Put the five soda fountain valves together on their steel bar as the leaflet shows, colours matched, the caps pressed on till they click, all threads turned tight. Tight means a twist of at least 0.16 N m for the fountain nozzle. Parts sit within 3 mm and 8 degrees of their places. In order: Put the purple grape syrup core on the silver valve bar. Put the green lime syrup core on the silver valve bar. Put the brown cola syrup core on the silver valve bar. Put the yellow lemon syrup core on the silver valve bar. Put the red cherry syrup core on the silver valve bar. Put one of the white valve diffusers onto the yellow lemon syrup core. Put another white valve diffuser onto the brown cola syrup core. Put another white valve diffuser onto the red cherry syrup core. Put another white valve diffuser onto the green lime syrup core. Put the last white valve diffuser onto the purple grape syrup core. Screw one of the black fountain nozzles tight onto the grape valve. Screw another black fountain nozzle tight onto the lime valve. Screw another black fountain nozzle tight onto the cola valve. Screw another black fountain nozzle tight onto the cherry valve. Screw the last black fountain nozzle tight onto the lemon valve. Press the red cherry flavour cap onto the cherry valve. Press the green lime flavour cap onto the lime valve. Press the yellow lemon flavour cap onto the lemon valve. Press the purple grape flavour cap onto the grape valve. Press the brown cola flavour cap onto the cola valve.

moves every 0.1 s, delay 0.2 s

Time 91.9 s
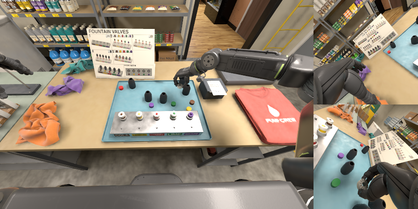C553 R534602354501600501417500556021t513523604i520557605m505556604r492534549l482533544e606540292 L398555312501600500502500400081t513510603i518411604m503411605r489410602l476412586e377525218 E499553

R516499434499512501500e532502457
R514499441499511500500e528508460
R511500453499509500500e520509468
R508500465499506500500
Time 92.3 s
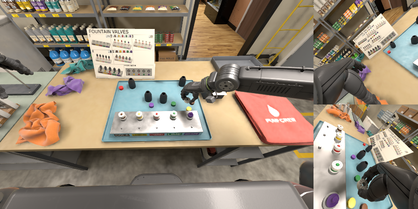C553 R539602331500600501426499568021t513523604i520557605m505556604r492534548l482534543e618540277 L398555313501600500502500400081t513510603i518411604m503411605r489410602l476412586e377525219 E499553

R505500478
R503500488499502499500
hold
hold
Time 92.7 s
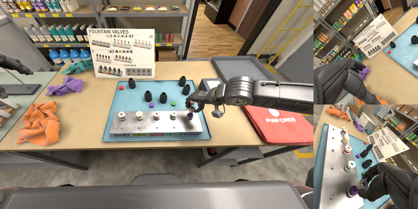C553 R542602321500600500430500572021t513523604i520557605m505556604r492534548l482534543e622542270 L398554313500600500502500400081t513510603i518411604m503411605r489410602l476412586e377525219 E499553

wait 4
R500500499
hold
hold
hold
R501504499
R502509500
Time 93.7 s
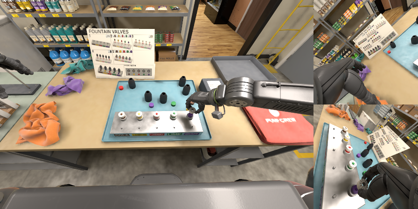C553 R542602321501600500431501572021t513523604i520557605m505556604r492534548l482534543e622542270 L398554313500600500502500400081t513510603i518411604m503411605r489410602l476412586e377525219 E499553

R502512500
R502511499
R501511499
R501511499
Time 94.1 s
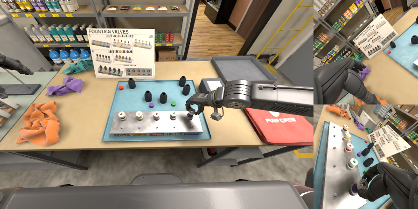C553 R542606321501600500431501572021t513523604i520557605m505556604r492534548l482534543e622543270 L398554313500600500502500400081t513510603i518411604m503411605r489410602l476412586e377525219 E499553

R500509499
R500506499
R500503499
hold
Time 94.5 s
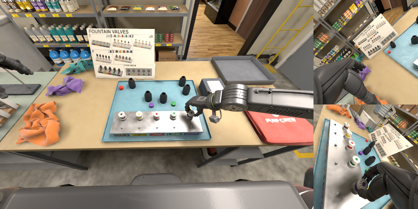C553 R542609321501600500431501572021t513523604i520557605m505556604r492534548l482534543e622544271 L398554313500600500502500400081t513510603i518411604m503411605r489410602l476412586e377525219 E499553

hold
hold
Rt500507498i500496499m500497499r500501500
Rt500499500i500499500m500499500r500500499
Ri500501500m500501500r500499500
